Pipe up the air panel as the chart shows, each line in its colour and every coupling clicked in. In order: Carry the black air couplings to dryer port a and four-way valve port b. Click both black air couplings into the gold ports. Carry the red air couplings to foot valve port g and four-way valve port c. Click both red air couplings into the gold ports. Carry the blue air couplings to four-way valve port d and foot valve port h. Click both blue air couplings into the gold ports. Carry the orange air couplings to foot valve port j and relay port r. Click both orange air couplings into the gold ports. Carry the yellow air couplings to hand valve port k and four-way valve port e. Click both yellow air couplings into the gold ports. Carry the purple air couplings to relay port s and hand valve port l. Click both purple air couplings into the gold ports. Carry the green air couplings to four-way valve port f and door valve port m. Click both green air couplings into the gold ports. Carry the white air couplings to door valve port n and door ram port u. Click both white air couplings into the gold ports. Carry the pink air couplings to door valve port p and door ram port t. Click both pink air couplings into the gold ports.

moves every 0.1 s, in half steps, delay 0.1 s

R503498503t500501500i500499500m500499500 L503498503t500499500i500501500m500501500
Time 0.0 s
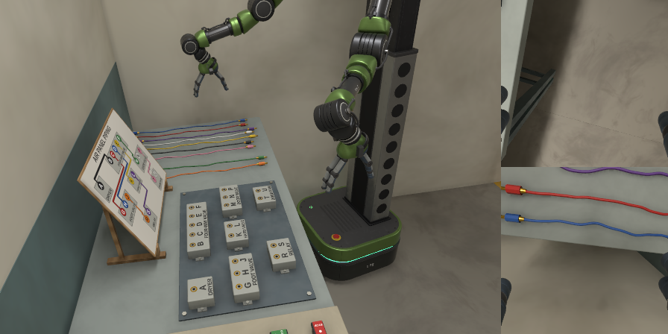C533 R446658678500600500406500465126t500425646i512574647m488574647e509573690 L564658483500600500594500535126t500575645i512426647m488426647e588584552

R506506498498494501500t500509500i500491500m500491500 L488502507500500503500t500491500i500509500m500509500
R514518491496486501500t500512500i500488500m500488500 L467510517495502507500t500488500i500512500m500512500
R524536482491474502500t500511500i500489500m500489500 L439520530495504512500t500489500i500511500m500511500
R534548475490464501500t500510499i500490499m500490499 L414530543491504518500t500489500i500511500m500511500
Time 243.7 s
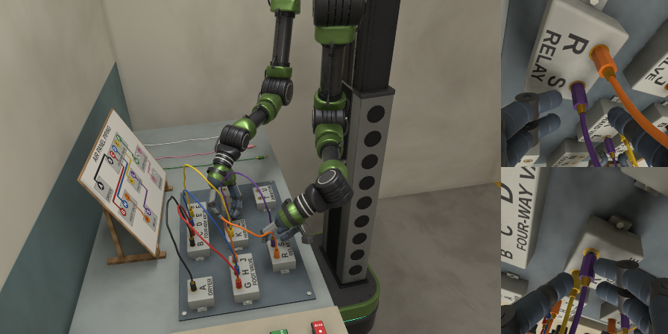C533 R473680478511587451580522556018t500482646i512517647m488517646e519629593 L507680452459587529417478449040t500529646i512472646m488472646e555630530

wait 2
R502498499t500506500i500495500m500496500
R502498496
R501498494t500506500i500495500m500496500
Rt500506500i500495500m500496500
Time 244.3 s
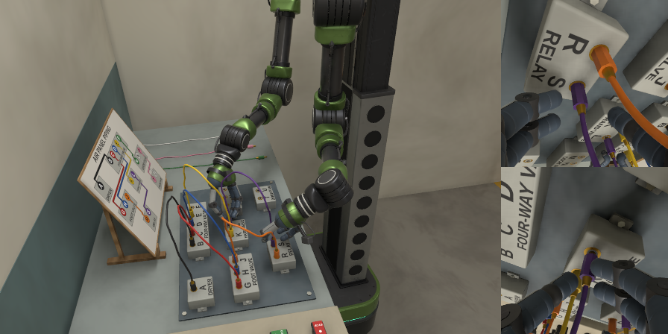C533 R473680478511587451580522556011t500486646i512514647m488515646e519629592 L507680452459587529417478449040t500529646i512472646m488472646e555630530

Rt500506500i500495500m500496500
R501500502t500506500i500500499m500496500
R498504504t500501499i500500499m500495500
R494508505m500495500
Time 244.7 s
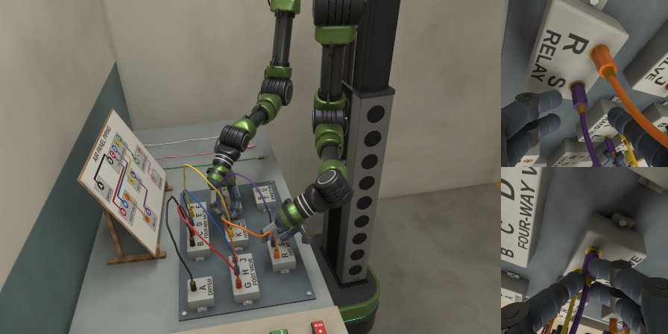C533 R472680477511587451580522556003t500491646i512512647m488510646e518629592 L507680452459587529417478449040t500529646i512472646m488472646e555630530

R492512506t500508496i500494498m500496498
R492514506t500521490i500484494m500487494
R495518507t500531481i500476488m500479488
R495522507t500532479i500473487m500476487
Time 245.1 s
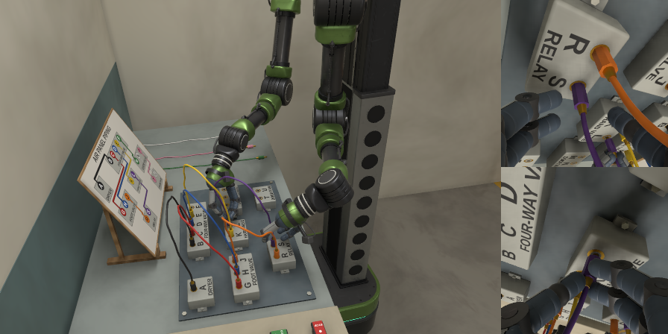C533 R472680477511586451580522556001t500493645i512512647m488510646e518629592 L507680452459586529417478449040t500529646i512472646m488472646e555630530

R495522504
hold
Rt500526482
Ri500473486
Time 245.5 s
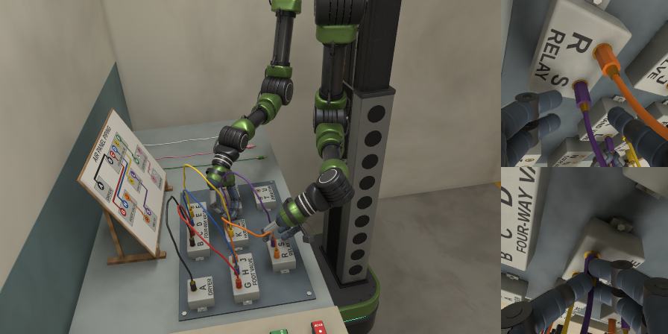C533 R472681478512586450580521556000t500498643i512512647m488512647e518629592 L507680453459586529417477449040t500529646i512472646m488472646e555630530

hold
hold
hold
hold
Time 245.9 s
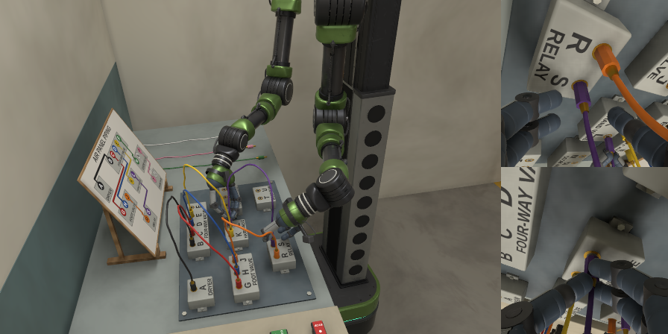C533 R472681478512586451580521556000t500498642i512512647m488512647e518629592 L507680452459586529417477449040t500529646i512472646m488472646e555630530

hold
hold
hold
hold
